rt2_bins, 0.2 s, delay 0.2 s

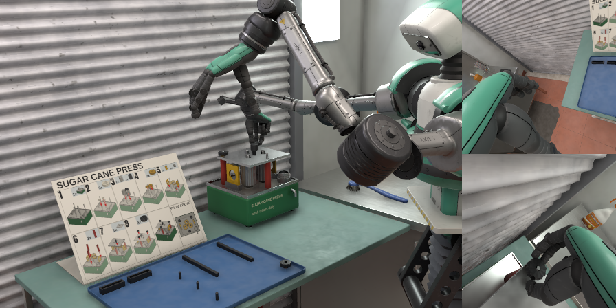R 485 -683 231, 0 -1 -100, -37 -93 1, 33, tips 14 23 124, 24 71 126, 6 70 125, -10 40 58, -22 40 53. L 505 208 526, 0 0 -100, -100 0 0, 96, tips 15 12 123, 21 -106 124, 4 -106 125, -13 -107 122, -28 -104 102. Base. Camera 403 1315 739, 8 -96 -26, -100 -8 -4

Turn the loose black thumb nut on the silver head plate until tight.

0 128 128 128 129 128 177 166 128 128 128 128 128 128 128 128 128 128 128 129 128 128 129 128 128 128 128 128 128 0 128 128 128 128 128 128 128 128 128 128 128 128 128 128 128 128 128 128
